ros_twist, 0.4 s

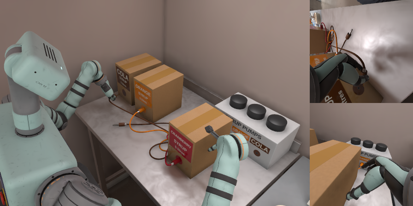R 598 -195 160, 1 58 -81, 100 -2 0, 54, tips 12 -6 104, 13 84 105, 6 37 62. L 492 432 53, 50 36 -79, -6 92 39, 5, tips 14 -28 104, 13 -53 105, 5 -38 53. Base. Camera 28 -587 828, 47 65 -60, 81 -59 0

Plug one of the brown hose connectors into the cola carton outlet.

right_twist: {linear: {x: 0.000, y: 0.000, z: 0.000}, angular: {x: 0.00, y: 0.00, z: 0.00}}
right_gripper: {position: 0.054}
right_thumb: {thumb_x: 0.000, thumb_y: 0.000, thumb_z: 0.000}
right_index: {index_x: 0.000, index_y: 0.000, index_z: 0.000}
right_middle: {middle_x: 0.000, middle_y: 0.000, middle_z: 0.000}
left_twist: {linear: {x: 0.016, y: 0.011, z: -0.002}, angular: {x: -0.01, y: -0.03, z: -0.05}}
left_gripper: {position: 0.000}
left_thumb: {thumb_x: -0.004, thumb_y: 0.014, thumb_z: 0.005}
left_index: {index_x: -0.005, index_y: -0.013, index_z: 0.005}
left_middle: {middle_x: 0.000, middle_y: 0.000, middle_z: -0.005}
cmd_vel: {linear: {x: 0.000, y: 0.000}, angular: {z: 0.000}}
